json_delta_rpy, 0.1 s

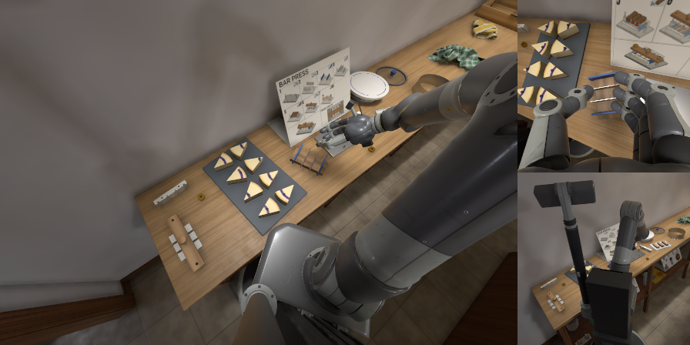R 524 91 160, 4 65 -76, 91 -34 -23, 33, tips 0 -30 176, 30 26 178, 0 26 178, -30 26 178. Base. Camera 1 178 755, 44 16 -88, 34 -94 0

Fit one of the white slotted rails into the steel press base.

{"arm": {"position": {"x": -8.0, "y": 25.4, "z": -0.2}, "rotation": {"roll": -0.9, "pitch": 0.0, "yaw": 3.9}, "grip": 0.18, "thumb": {"thumb_x": 0.0, "thumb_y": -8.2, "thumb_z": 3.0}, "index": {"index_x": 0.0, "index_y": 7.0, "index_z": 1.3}, "middle": {"middle_x": 0.0, "middle_y": 7.0, "middle_z": 1.3}, "ring": {"ring_x": 0.0, "ring_y": 5.8, "ring_z": 1.0}}}
